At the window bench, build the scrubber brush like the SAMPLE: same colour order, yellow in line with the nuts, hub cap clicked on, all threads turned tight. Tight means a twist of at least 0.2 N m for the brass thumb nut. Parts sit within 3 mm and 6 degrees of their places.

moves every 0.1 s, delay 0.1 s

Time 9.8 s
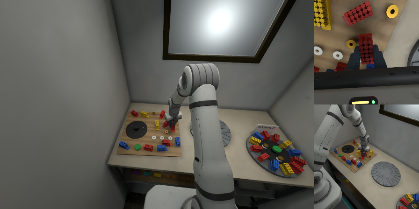C543 R529682392500600500594500534025e534551334

R538481503498477501500
R543487504497470502500
R544491504496466502500
R543495503496465501500
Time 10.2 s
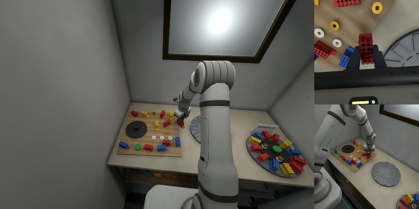C543 R545674393498600496576504565025e542548332

R543497503496465500500
R544499503496465500500
R544503503496468500500
R542506503497473499500
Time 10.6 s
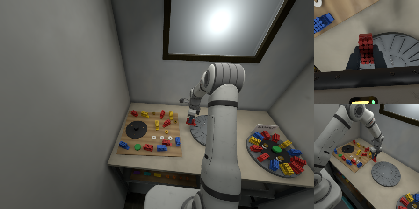C543 R564673394501599489534510593025e551551334

R532509502498481499500
R520510502499490499500
R509508501500496499500
hold
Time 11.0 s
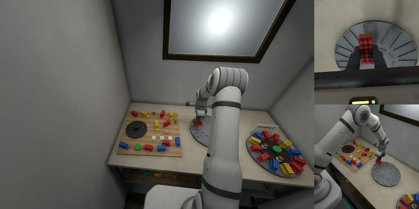C543 R575677395505599487512513599025e558555336

hold
hold
R500510498500499500500
R500520497
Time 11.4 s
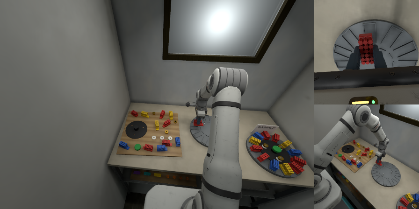C543 R576678395505599487511512599025e558556337

R500524499500499500500
R498522502
R495517506
R493511508502500501500
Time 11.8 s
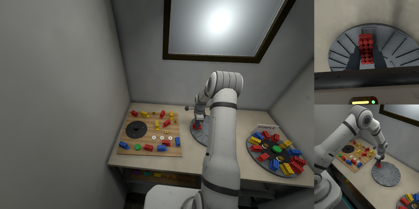C543 R575688395505599487510512599025e559561340

R495507504508500503500
R499505499513500504500
R499502499510500503500
R499501499503500501512
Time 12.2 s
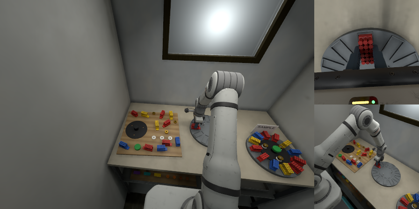C543 R574690397501600499509500600025e559561341

R500500499
hold
hold
hold
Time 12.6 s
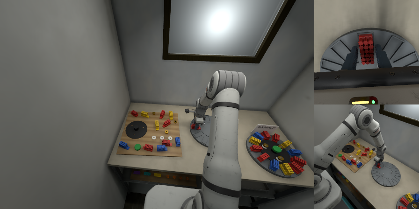C543 R574691396501600500509500600037e560560339

hold
hold
R500491500
R499483499
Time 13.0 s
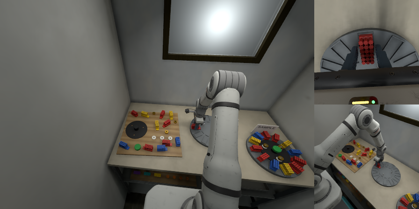C543 R574690396501600500509500600037e560560339

R496479497500502500500
R492480493500506500500
R484483487500514500500
R477487480500521500500
